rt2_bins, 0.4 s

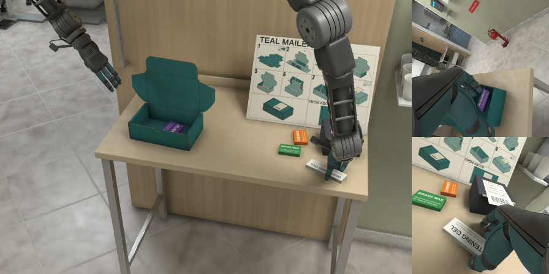R 64 -530 818, 2 17 -99, 99 -11 0, 59, tips 15 13 124, 21 102 125, 4 72 126, -13 72 122. L 26 237 983, 33 -22 -92, 54 84 -1, 73, tips 15 -3 124, 21 -91 126, 4 -90 125, -13 -92 121. Base. Camera -1166 -656 1807, 74 33 -59, 40 -92 -1

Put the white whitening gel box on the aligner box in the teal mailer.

0 128 128 128 128 128 128 108 128 128 128 128 128 128 128 122 128 128 123 128 128 128 128 128 128 128 61 128 128 128 128 128 128 128 128 128 128 128 128 128 128 128
